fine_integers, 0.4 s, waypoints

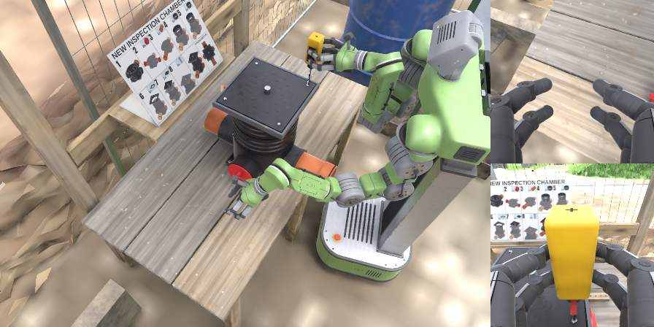R 440 -64 584, 93 -28 -25, -29 -96 1, 34, tips 18 -24 146, 18 26 146, -18 26 146, -18 -25 146. L 589 414 278, 55 14 -82, 10 -99 -10, 45, tips 19 30 147, 18 -31 146, -18 -31 147, -18 31 147. Base. Camera 383 1004 1474, 15 -53 -83, -96 -27 0
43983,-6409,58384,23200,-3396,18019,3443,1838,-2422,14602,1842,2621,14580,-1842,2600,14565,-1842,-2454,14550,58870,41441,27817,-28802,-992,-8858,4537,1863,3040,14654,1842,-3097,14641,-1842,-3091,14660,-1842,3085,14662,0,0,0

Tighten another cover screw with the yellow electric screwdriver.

44053,-6365,58155,23226,-3405,17970,1953,1849,1512,12585,1842,-2842,10608,-1842,-2849,10694,-1842,2600,11417,58879,41442,27811,-28796,-989,-8858,4556,1861,2970,14684,1842,-3138,14708,-1842,-3084,14645,-1842,3075,14667,-1,2,-1
